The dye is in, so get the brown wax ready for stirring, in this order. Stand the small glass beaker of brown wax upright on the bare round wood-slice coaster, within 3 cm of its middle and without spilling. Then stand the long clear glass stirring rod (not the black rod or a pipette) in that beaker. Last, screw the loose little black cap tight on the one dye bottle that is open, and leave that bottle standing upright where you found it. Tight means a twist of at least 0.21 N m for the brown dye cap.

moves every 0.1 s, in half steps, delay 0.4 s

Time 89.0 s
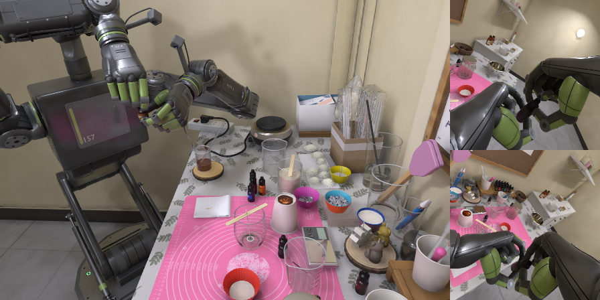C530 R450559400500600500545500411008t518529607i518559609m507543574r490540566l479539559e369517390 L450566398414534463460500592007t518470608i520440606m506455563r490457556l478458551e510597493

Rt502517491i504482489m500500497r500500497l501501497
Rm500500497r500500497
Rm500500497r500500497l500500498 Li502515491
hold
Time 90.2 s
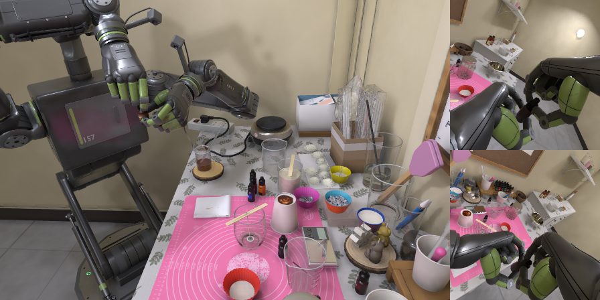C530 R450559400500600501545501411005t518532607i518560608m507544564r491541557l479540552e369517390 L450566398414534463460500592007t519469607i518440607m506455563r490457556l478458551e510597493

R496498501500520500500
R496498501500520500500
R496498501500520500500
R496498501500520500500
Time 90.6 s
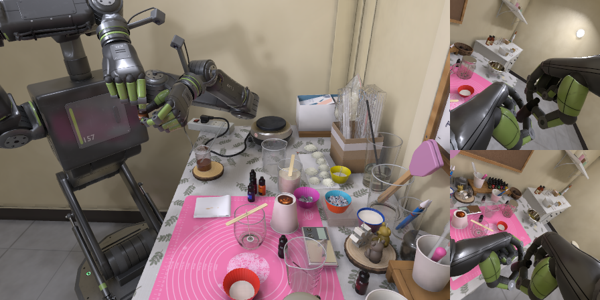C530 R450559400500600501536500407005t517532607i518560608m507544563r490541557l478541551e370516392 L449566398414534463460500592006t518469607i518440607m506455563r490457556l478458551e510597493

R496498501500520500500
R497498503500520500500
R496498501500520500500
R496498501500520500500
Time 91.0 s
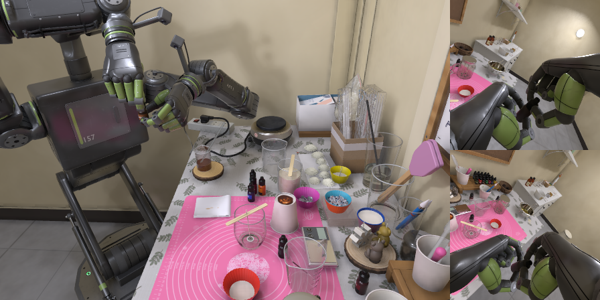C530 R450559400501600501522501403005t517532607i518560609m507545563r490543556l478542551e373515395 L449566398414534463461500592006t518469606i518440607m506455563r490457556l478458551e510597493

R496498501500520500500
R497498503500518500500
R497498503500512500500
hold
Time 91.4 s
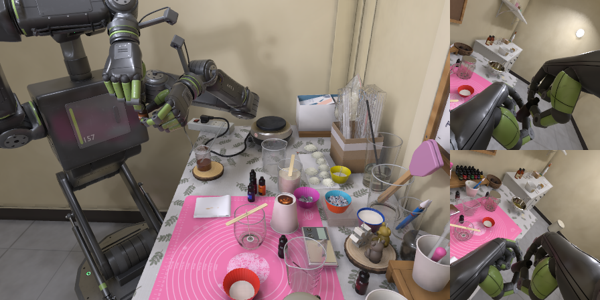C530 R451559400501600501508501400005t516532607i518560609m507545563r490543556l478542551e376515398 L449566398414534463461500592006t518468606i518440608m506455563r490457556l478458551e510597493

hold
R494498502500508500500
R494498502500514500500
R497498503501516502500
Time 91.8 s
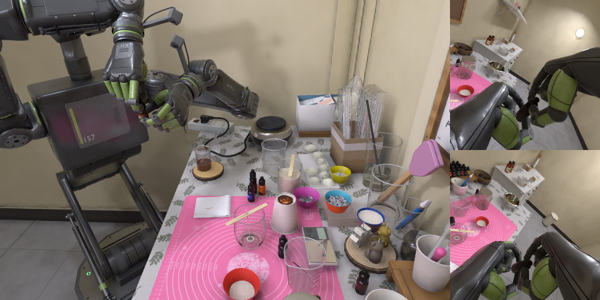C530 R451559400501600500497500400005t515532607i518560609m507545563r490543556l478542551e378515400 L449566399414534463461500592006t517468605i518439608m506455563r490457556l478458551e510597493

R497498503501514502500 Lt504486494i504517488
R496498501500512500500
R494498502502508499500
R494498502502506499500
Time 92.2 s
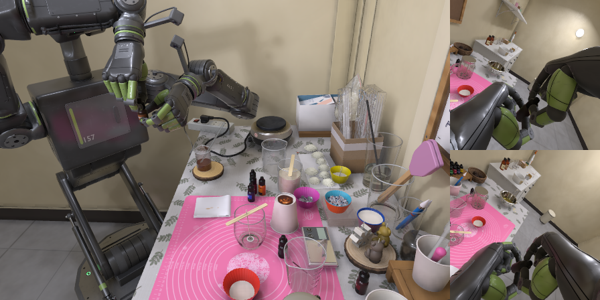C530 R450559400501600500491500400005t515532607i518560609m507545563r490543556l478542551e379515401 L449566399414534463461501592005t517468605i518439608m506455563r490457556l478458551e510597493

R494498502500506500500
R496498501500506500500
R497498503500506500500
R496498501500506500500
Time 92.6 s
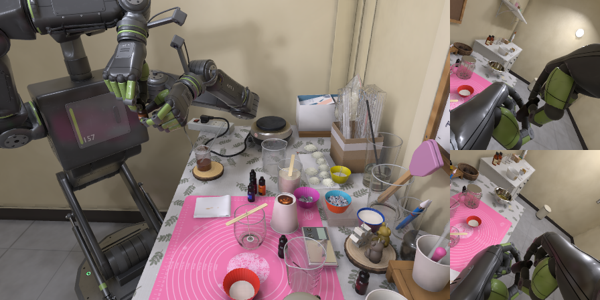C530 R450559400501600501484501401005t514532607i518560609m507545563r490543556l478542551e381515402 L449566399414534463461501592005t517468605i518439608m506455563r490457556l478458551e510597492

R494498502500506500500e507506497
R494498502500506500500t507516491i504482488e509508495
R497498499500500500500 L497498499500500500500
hold
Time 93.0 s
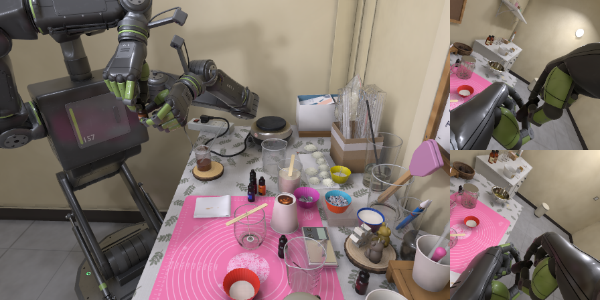C530 R451559400501600500480500402005t514533607i518560609m507545563r490543556l478542551e382515403 L449566399414534463461501592005t517468605i518439608m506455563r490457556l478458551e510597492

R496498501 Lt503487495
hold
L498498501
hold
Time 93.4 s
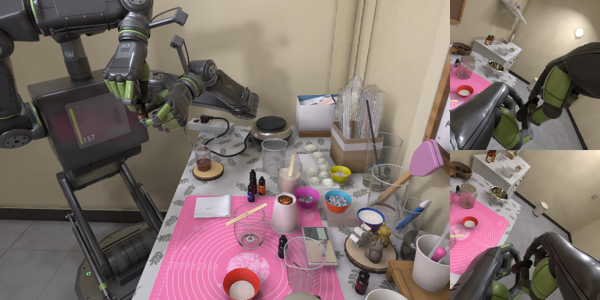C530 R451559400501600500479500402005t515532607i518560609m507545563r490543556l478542551e383516402 L449566398413534464462501592005t518467605i518439608m506455563r490457556l478458551e510597492

R496498501500506500500
R496498501500512500500
R496498501500518500500e516506503
R496498501500518500500
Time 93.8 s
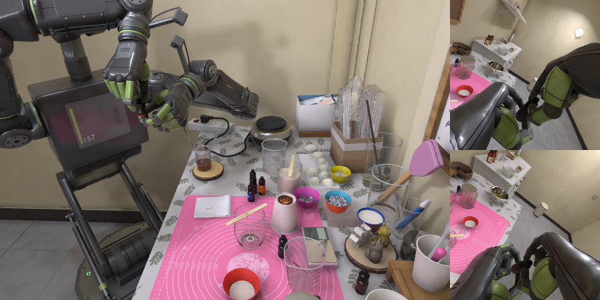C530 R450559400501600500480500402005t515532607i518560609m507545563r490543556l478542551e383516402 L449566399413534464462501592005t518468605i518439608m506455563r490457556l478458551e510597492

R497498499500518500500
R497498497500518500500
R496498500499514498500
Lt502485494i504516489
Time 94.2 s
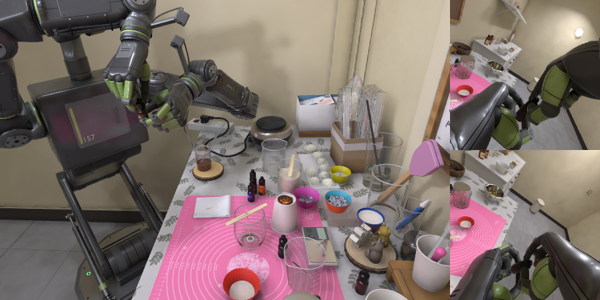C530 R450559400501600500471500404005t517532607i518560609m507545563r490543556l478542551e384517402 L449566399413534464462501592005t518467605i518440608m506455563r490457556l478458551e510597492

hold
R494498496500502500500
L498498501
L498498501500500500500
